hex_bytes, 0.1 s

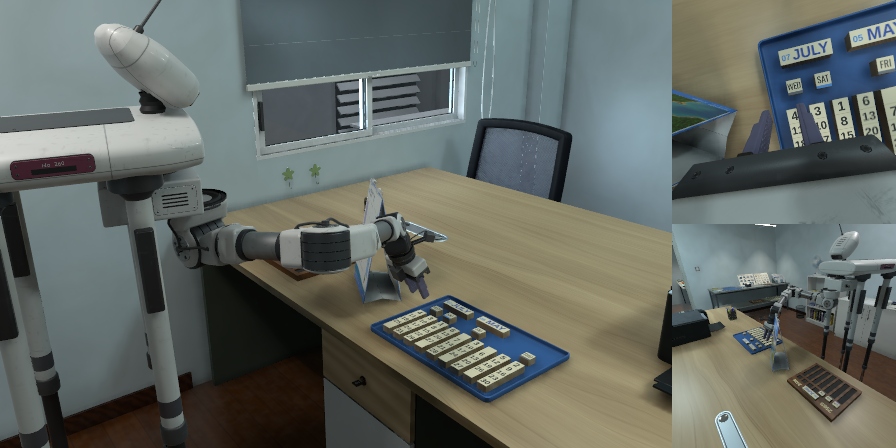R 200 727 1492, 36 90 25, 57 0 -82, 35. Base. Camera 1558, -1 34 94, 100 3 0

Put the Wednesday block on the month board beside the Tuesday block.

84F84C896800800800AE7800800800
